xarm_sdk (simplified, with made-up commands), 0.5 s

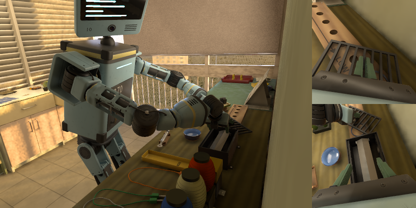R 586 40 141, 14 57 -81, 97 -24 0, 73. L 659 325 64, 67 37 -64, 48 -87 0, 8. Base. Camera 591 -940 609, -30 90 -32, 95 30 -6
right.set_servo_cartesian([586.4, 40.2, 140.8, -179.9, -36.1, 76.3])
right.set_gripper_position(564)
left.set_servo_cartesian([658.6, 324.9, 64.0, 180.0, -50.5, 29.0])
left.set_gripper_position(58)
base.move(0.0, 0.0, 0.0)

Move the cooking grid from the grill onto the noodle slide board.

right.set_servo_cartesian([586.5, 40.4, 140.1, -179.8, -36.0, 76.2])
left.set_servo_cartesian([657.6, 325.0, 65.9, 180.2, -50.9, 28.8])
left.set_gripper_position(0)
base.move(-0.2, 0.2, 0.0)
